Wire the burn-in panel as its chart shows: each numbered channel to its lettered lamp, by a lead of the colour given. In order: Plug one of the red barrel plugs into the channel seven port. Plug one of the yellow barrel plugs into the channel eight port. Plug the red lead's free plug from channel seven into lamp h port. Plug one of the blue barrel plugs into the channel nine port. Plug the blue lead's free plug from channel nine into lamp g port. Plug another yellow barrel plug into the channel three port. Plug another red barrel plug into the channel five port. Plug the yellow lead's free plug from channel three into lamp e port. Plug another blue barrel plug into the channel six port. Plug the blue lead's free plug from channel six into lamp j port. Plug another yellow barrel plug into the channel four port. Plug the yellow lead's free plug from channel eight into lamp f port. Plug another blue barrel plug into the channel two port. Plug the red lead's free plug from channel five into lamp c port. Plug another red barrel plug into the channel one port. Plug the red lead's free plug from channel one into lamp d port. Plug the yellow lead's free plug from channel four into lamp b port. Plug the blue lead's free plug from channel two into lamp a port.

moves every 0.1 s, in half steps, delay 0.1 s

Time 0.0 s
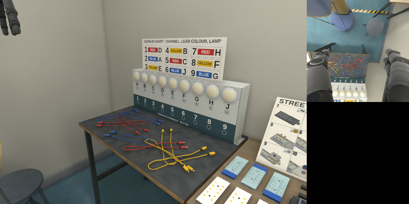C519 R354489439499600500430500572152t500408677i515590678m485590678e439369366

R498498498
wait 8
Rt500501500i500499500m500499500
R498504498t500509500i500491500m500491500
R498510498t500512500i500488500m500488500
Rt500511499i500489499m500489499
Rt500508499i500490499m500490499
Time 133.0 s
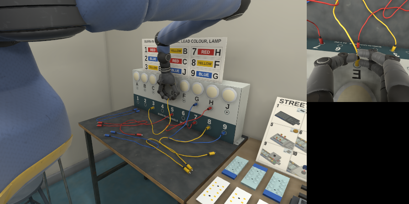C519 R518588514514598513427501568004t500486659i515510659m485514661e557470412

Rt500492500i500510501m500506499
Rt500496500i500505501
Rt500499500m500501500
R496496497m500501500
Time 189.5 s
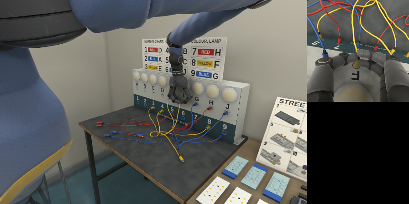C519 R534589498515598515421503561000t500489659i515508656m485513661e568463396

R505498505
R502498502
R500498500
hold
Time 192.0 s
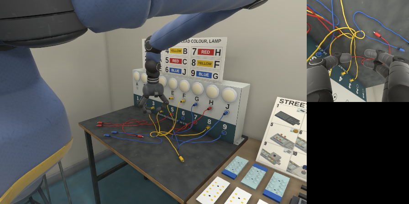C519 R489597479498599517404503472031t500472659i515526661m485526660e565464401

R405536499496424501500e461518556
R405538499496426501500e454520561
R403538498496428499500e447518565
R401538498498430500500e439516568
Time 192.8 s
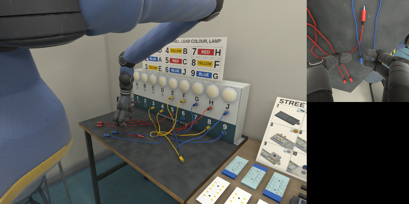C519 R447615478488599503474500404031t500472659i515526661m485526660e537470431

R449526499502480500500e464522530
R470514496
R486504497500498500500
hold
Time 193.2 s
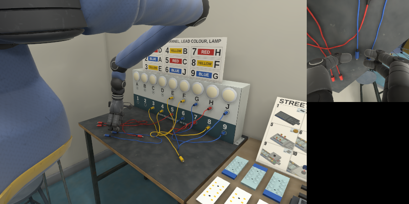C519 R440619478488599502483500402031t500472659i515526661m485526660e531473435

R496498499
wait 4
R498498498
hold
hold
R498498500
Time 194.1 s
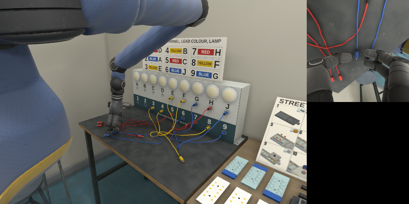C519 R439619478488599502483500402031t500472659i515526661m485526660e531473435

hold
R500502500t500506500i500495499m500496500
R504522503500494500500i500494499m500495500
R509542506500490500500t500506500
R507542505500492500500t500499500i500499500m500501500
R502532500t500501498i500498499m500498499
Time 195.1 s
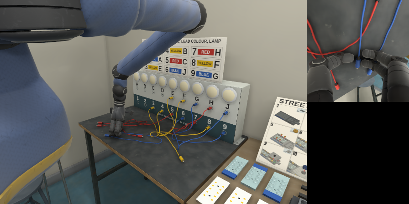C519 R441629479488599501488500401017t500480657i515519657m485519659e530480437

Rt500509496
R500504502t500507497i500492499m500494498
R498496500i500494500m500495499
R498486500t500506498m500494499
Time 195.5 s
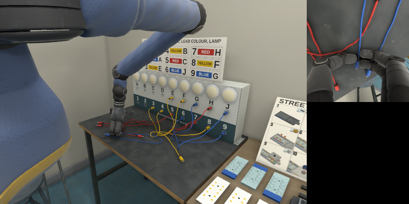C519 R441629479488599501488499401004t500486655i515512655m485514657e530480437

R498476500t500507497i500495500m500493499
R498466500t500505499i500497501m500495500e505478495
R498466498t500502500i500500502m500497501e503476496
R496470497t500503499i500499501m500496500
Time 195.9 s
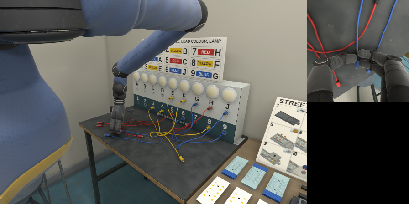C519 R441624479488599502488500401002t500486657i515509657m485513658e531476436

R496480499t500504498
Ri500498500m500495499
hold
Rt500505498i500498499m500495498
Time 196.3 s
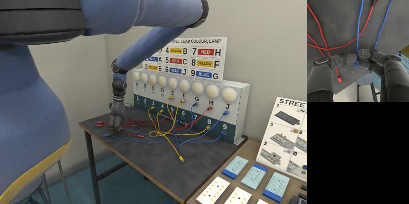C519 R441621479488599501488500401003t500486658i515510659m485513660e531474435

R498496502i500497499
R497480516
R495460536m500495498
R493440560500502500500
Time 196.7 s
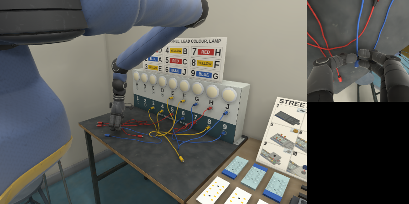C519 R441619482488599501488500401002t500486658i515509659m485513660e530472436

R492426578500506500500e478462510
R494428588500530500500e478470510
R495442591502558500500e484492509
R500466589502576500500t500506497i500497499m500494498e486516512
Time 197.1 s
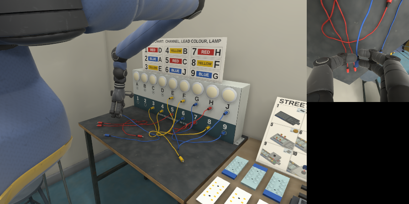C519 R440603501488599504466500406002t500486659i515509659m485513660e526466438

R504486588502582500500t500507496i500496498m500493497e483530515
R506508578504584501500t500509495i500495497m500492496e478546518
R507518572504586501500t500510494i500494497m500491496e478552518
R510524569504588499500t500511494i500494497m500490496e472556521
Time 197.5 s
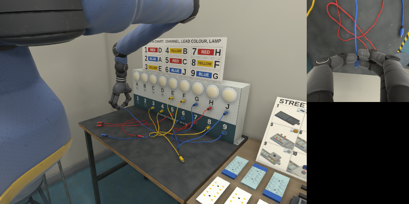C519 R442604519492599511417499444001t500487659i515507658m485513660e522473441

R514526568504590499500t500512493i500493497m500489495e467554522
R520524567504588499500
R528518568507586497500t500512492m500488494
R539514564505586497500i500494496
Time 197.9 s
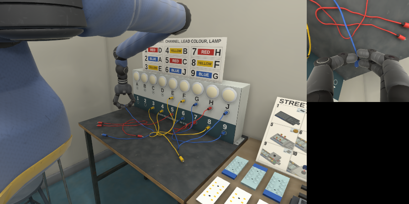C519 R446608533500599515400500499000t500487659i515506659m485513660e514484446

R549508564505586497500e453536522
R561510566505580497500e451534521
R563516567505570497500e447540521
R556520557503544496500e450534517
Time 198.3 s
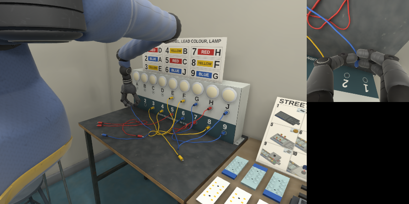C519 R458612547510599513418500557000t500487659i515506658m485513660e505491450

R544522547503518496500
R529516530
R516506513
R504500503t500512493i500495497m500489495
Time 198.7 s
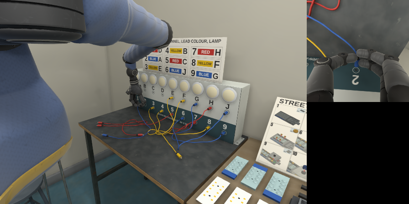C519 R467616556512598512427501568000t500487659i515505658m485513660e500495452

Rt500508495i500498499m500491497
Rt500506497i500499500m500493498
Rt500506496
hold
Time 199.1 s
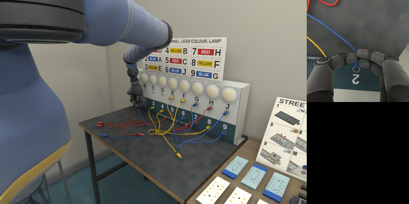C519 R467616556513598513427501568000t500487660i515506659m485512661e500495452

R502498502500498498500t500507496
R507500507500496498500
R508500510500496498500
R508502510
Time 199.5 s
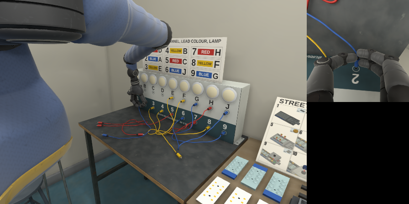C519 R468617557513598513425501566000t500487660i515506659m485512661e499495452

R509500508
R509498508
R510496510t500508495i500497499m500492497
R512496512t500509494i500496498m500491496
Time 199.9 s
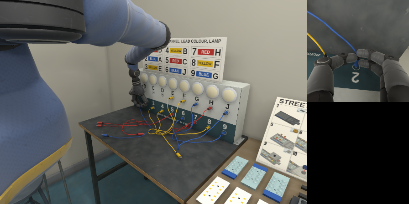C519 R470617559513598513425501566000t500487660i515506659m485512661e497496452

R512496512t500511493i500495497m500490495
Rt500512493i500495497m500489495
R502498500t500513492i500494497m500488494
R498496498t500514491i500494496
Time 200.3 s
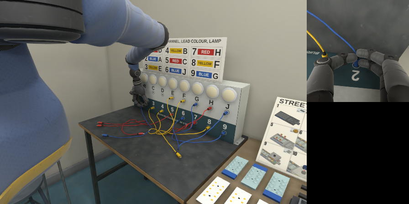C519 R471617560514598514425501566000t500487660i515505658m485512661e497496453

R497496495
Ri500494496m500487494
Rt500511493i500495498m500489495
Rt500510493i500496498m500490495
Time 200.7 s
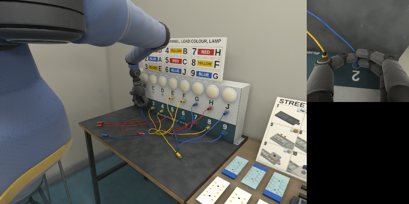C519 R471617560514598514425501566000t500487660i515505659m485512661e498496452

Rt500508495i500498499m500492496
Rt500505496i500501499m500495497
Rt500499498i500507501m500501499
Rt500493499i500512501m500506499
Rt500492500i500512501m500506499
Rt500493500m500506500
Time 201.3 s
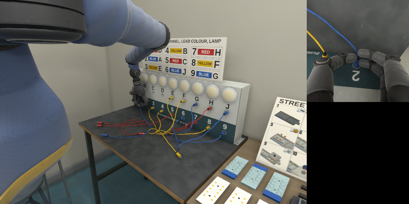C519 R471617560514598514425501566008t500484659i515513660m485515660e498496452

Rt500497499m500503500
Rt500500499i500501500
R496496497t500499500i500501500m500501500
R484490485t500494500i500507500m500507500
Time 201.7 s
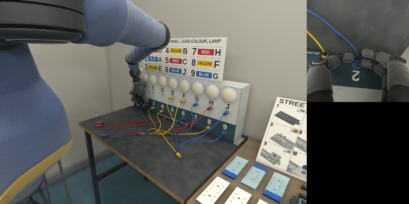C519 R471617560514598514425501566018t500479658i515519660m485519660e498496452

R466482465
R448472441500506500500m500505500
R435466421500512502500i500502500e528484493
R443470402498520502500e535482486
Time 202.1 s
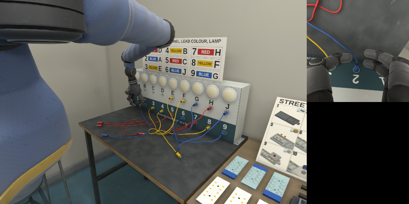C519 R460611546514598513429500571030t500473658i515526660m485525660e505492450

R460478387497528504500e539468487
R488492380497534504500e546450482
R511502376495536503500e556464474
R523508376495540505500
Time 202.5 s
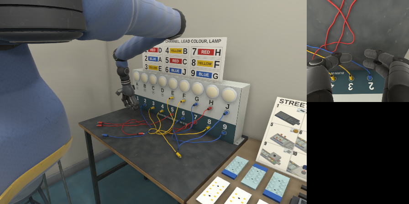C519 R458610524515598510446500584030t500473658i515526660m485526660e516483445

R529512377495542505500
R531510378495540505500
R527512377495538505500e560478460
R529514379497536504500
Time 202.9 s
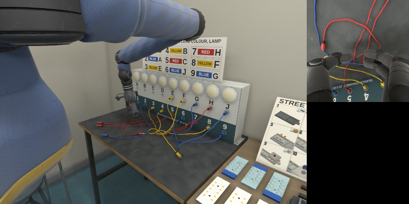C519 R464613498513599505472499596030t500473658i515526660m485525660e532484435

R525514385498532502500
R523524400496524501500
R518522424498516502500
R511518453498508502500e526512482
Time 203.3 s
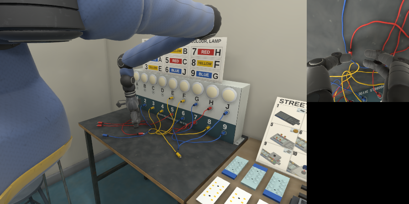C519 R470618476512599502491499600030t500473658i515526660m485526660e544486426

R505512474
R498504491
R497500495
hold
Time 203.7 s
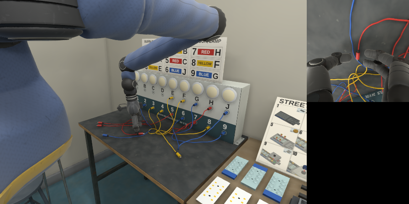C519 R470619474512599501491500600030t500473658i515526660m485526660e545487425

hold
R498522498t500504500i500498500m500497500
R496544497500498500500t500506500i500495500m500495500
R496546497m500495500
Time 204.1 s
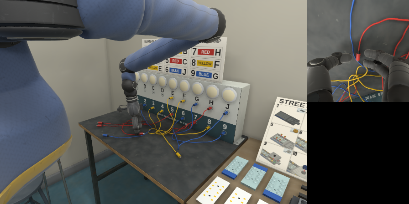C519 R470625473512599501491500600023t500477658i515523660m485522660e544490425

R496530499i500495500m500496500
R496518497t500499499i500499499m500499499
R498510498t500503498i500497499m500496498
R498510498t500507497i500494498m500493497
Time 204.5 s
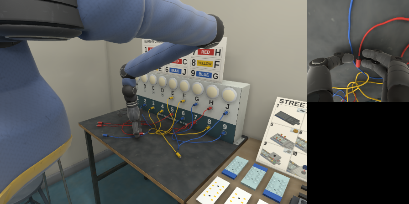C519 R470628473512599501490500600019t500478656i515520658m485520659e544494425

Rt500508498m500493497
Rt500508498i500494499m500494498
R498506500t500507498i500494499m500495498
Rt500507499m500495499
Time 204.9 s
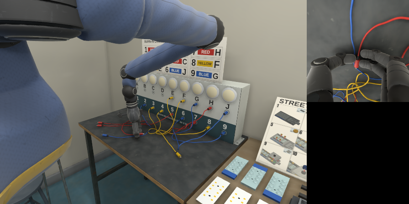C519 R470629473512599501490500600007t500484654i515514656m485514657e544494425

R498504500i500495500m500494499
R498496500t500507499i500496500
R498488500t500508498i500495499m500493498e500488502
R498478500t500509497i500495499m500492497
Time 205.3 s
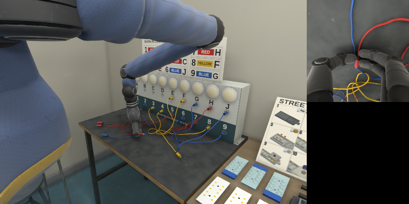C519 R470628473512599501490500600004t500486656i515511657m485514658e544493426

R498468500t500509496i500495499m500491497
R498466498t500506497i500497500m500492498
R498470498t500504499i500500501m500494499
R498480500t500504498i500500501
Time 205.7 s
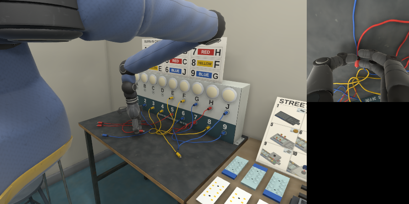C519 R470622473512599501491500600003t500486658i515510658m485513659e545489425

Ri500499500
Rt500505497
hold
R496494501
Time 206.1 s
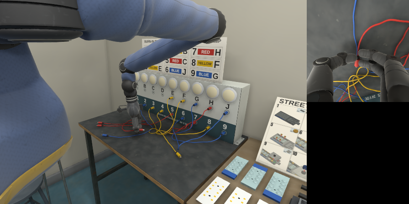C519 R470621473512599501491500600003t500486658i515510658m485513660e545488425

R490474510
R481450525
R472434544
R465426557e446414541
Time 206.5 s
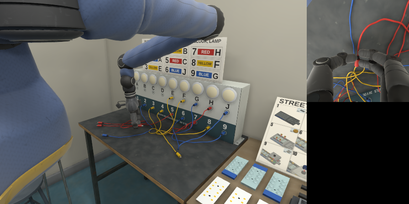C519 R466611480512599501491500600003t500486658i515510658m485513660e542484428

R459418570e439408544
R451408578t500506497i500497499m500494498e444434536
R451410576i500498499e445454533
R453408579500498500500e441452532
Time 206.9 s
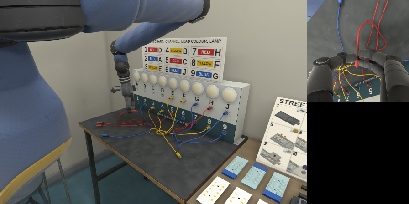C519 R456592497512599501490500600003t500486659i515510659m485513660e529467436

R453408579500490498500e437452531
R451406580500478498500e433450530
R457412579500468498500e436450525
R467420581500460498500t500507496i500497499m500493497e437444519
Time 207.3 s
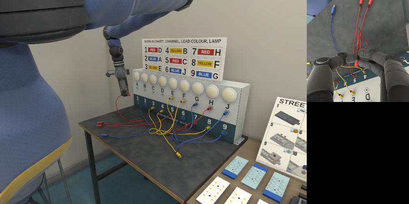C519 R448575512512599502476501597003t500486659i515510659m485513660e515455442

R509458559500454498500t500506496e471454503
R565508524500450498500t500507496e528482481
R601548515502452500500t500509495i500496498m500491496e560514472
R606560532502456500500t500510494i500495497e550530481
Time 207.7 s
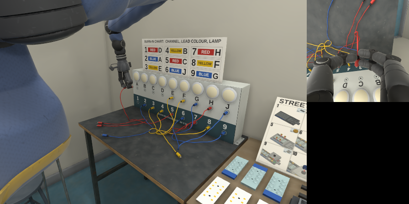C519 R458574522512599507444501583002t500486659i515509659m485513660e517450440

R594558552502464498500t500511493i500494497m500489495e525538497
R581552568502470498500t500512492i500493496m500488494e507538505
R567538567502478498500e496532509
R553520555502488498500i500494497
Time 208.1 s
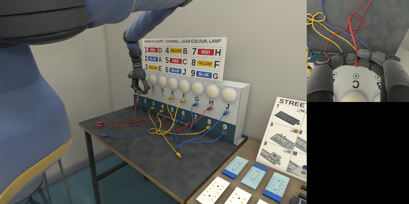C519 R478587537510599509425501567001t500487659i515507658m485513660e519456440

R538504536
R521500516
R507498505t500511494i500496498m500489495
Rt500507496i500499499m500492497
